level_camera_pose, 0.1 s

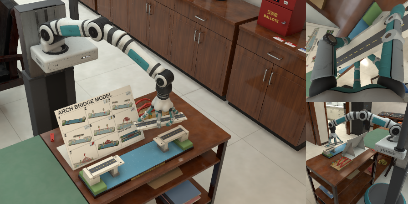R 97 1145 1437, 0 100 0, 38 1 -92, 64, tips 0 -40 147, 103 -33 138, 23 33 146, -23 32 146, -102 -34 138. Base. Camera 1310, 3 58 81, 100 -5 0
R524786609500600500538501408064t500500500i500500500m500500500r500500500l500500500 B500500500

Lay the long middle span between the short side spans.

R517787595499600500556501417049t500517494i497501502m494488496r507488496l502501502
